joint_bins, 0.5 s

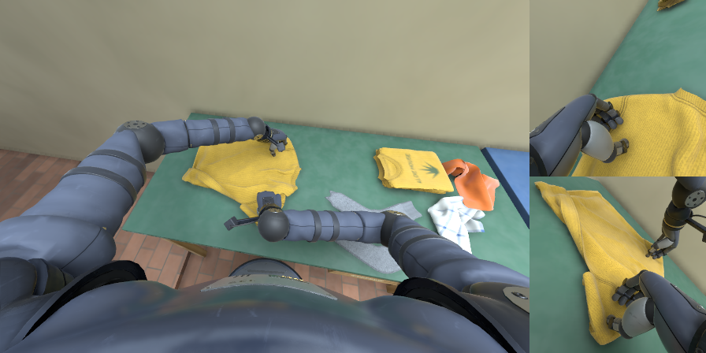R joints 36 19 -87 123 0 -99 81, 343 20 816, 2 1 -100, 99 13 2, 25, tips 15 27 124, 21 67 125, 4 67 126, -12 68 121, -28 69 109. L joints 73 16 -100 70 62 -35 27, 619 -26 816, 1 -2 -100, -74 67 -2, 25, tips 15 -27 124, 21 -67 125, 4 -67 125, -12 -67 121, -27 -70 110. Torso joints 712. Base. Head 3 58. Camera 118 4 1409, 53 3 -85, 5 -100 0

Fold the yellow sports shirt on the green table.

123 126 123 133 121 121 130 75 128 128 128 128 128 128 128 128 127 128 128 128 128 128 128 128 128 128 128 128 128 128 70 128 128 128 128 128 128 128 128 128 128 128 128 128 128 128 128 128 128 128 128 128
